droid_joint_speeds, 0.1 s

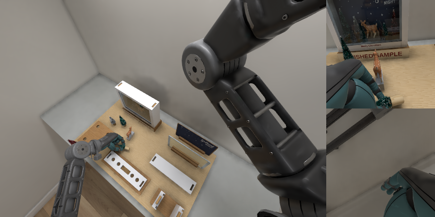R joints 100 3 0 118 0 -70 1, 303 -250 1040, 93 -5 36, -36 0 93, 96, tips 15 -12 123, 21 106 124, 4 106 125, -13 107 122. L joints 31 14 -37 73 65 -66 -21, 530 6 43, -33 -27 -91, -62 78 0, 5, tips 15 -33 125, 15 -62 126, 6 -45 64, -10 -43 57. Torso joints 546. Base. Head -36 57. Camera 217 -41 767, 44 -32 -84, -58 -81 0

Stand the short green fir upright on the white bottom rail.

[0.00, 0.00, 0.00, 0.00, 0.00, 0.01, 0.00, 0.00, 0.000, 0.000, 0.000, 0.000, 0.000, 0.000, 0.000, 0.000, 0.000, 0.000, 0.000, 0.000, -0.30, 0.33, -0.03, 0.86, -0.20, 0.04, 0.12, 1.00, 0.000, 0.000, 0.000, 0.000, 0.000, 0.000, 0.000, 0.000, 0.000, 0.000, 0.000, 0.000, 0.000, 0.000, 0.000, 0.00, 0.00, 0.00]
